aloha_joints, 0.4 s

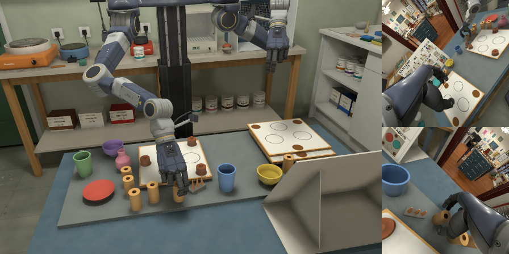R joints 19 62 -78 55 42 -50 33, 670 -92 66, 0 0 -100, 98 17 0, 49, tips 15 15 124, 24 79 126, 7 79 125, -10 40 66, -21 39 59. L joints -91 -64 127 124 84 -97 1, 357 312 301, -1 0 -100, -93 38 1, 49, tips 15 -15 124, 23 -79 125, 7 -79 125, -10 -40 66, -22 -39 59. Torso joints 644. Base. Camera 1367 -158 649, -87 14 -48, 17 98 -3
[-1.580, -1.114, 2.210, 2.170, 1.466, -1.691, 0.025, 0.51, 0.015, -0.015, 0.124, 0.023, -0.079, 0.125, 0.007, -0.079, 0.125, -0.010, -0.040, 0.066, -0.022, -0.039, 0.059, 0.327, 1.087, -1.365, 0.957, 0.725, -0.876, 0.576, 0.51, 0.015, 0.015, 0.124, 0.024, 0.079, 0.126, 0.007, 0.079, 0.125, -0.010, 0.040, 0.066, -0.021, 0.039, 0.059, 0.644, 0.000, 0.000, 0.000]

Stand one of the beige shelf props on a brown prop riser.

[-1.580, -1.114, 2.210, 2.170, 1.466, -1.691, 0.025, 0.51, 0.015, -0.015, 0.124, 0.023, -0.079, 0.125, 0.007, -0.079, 0.125, -0.010, -0.040, 0.066, -0.021, -0.039, 0.059, 0.324, 1.078, -1.366, 0.949, 0.717, -0.865, 0.578, 0.40, 0.015, 0.023, 0.124, 0.024, 0.071, 0.126, 0.007, 0.071, 0.125, -0.010, 0.040, 0.066, -0.021, 0.039, 0.059, 0.644, 0.000, 0.000, 0.000]
